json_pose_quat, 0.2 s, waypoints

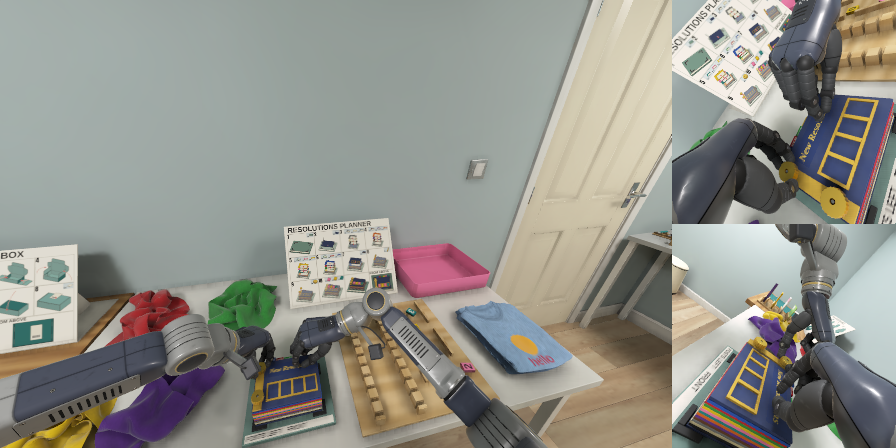R 493 -13 83, 1 44 -90, 0 90 44, 0, tips 15 39 123, 16 59 125, 6 44 74, -10 40 66, -22 39 59. L 502 86 85, 0 0 -100, -81 59 0, 17, tips 15 -31 124, 24 -63 125, 6 -63 125, -10 -40 60, -22 -40 54. Base. Head -12 24. Camera 121 -19 618, 89 -19 -41, -21 -98 0
{"right": {"position": [0.493, -0.013, 0.083], "rotation": [0.004, 0.003, 0.975, 0.224], "gripper": 0.000, "thumb": [0.015, 0.039, 0.123], "index": [0.016, 0.059, 0.125], "middle": [0.006, 0.044, 0.074], "ring": [-0.010, 0.040, 0.066], "little": [-0.022, 0.039, 0.059]}, "left": {"position": [0.502, 0.086, 0.085], "rotation": [0.001, -0.455, 0.891, 0.002], "gripper": 0.017, "thumb": [0.015, -0.031, 0.124], "index": [0.024, -0.063, 0.125], "middle": [0.006, -0.063, 0.125], "ring": [-0.010, -0.040, 0.060], "little": [-0.022, -0.040, 0.054]}, "base": [0.000, 0.000, 0.000], "head": [-0.210, 0.420]}

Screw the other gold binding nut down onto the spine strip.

{"right": {"position": [0.493, -0.011, 0.068], "rotation": [-0.002, 0.004, 0.977, 0.214], "gripper": 0.025, "thumb": [0.014, 0.010, 0.127], "middle": [0.006, 0.043, 0.074], "ring": [-0.010, 0.040, 0.065]}, "left": {"position": [0.505, 0.086, 0.085], "rotation": [0.002, -0.064, 0.998, 0.003], "gripper": 0.002, "thumb": [0.017, -0.055, 0.115], "index": [0.022, -0.050, 0.121], "middle": [0.006, -0.052, 0.120], "ring": [-0.010, -0.042, 0.056], "little": [-0.022, -0.042, 0.051]}, "head": [-0.210, 0.418]}
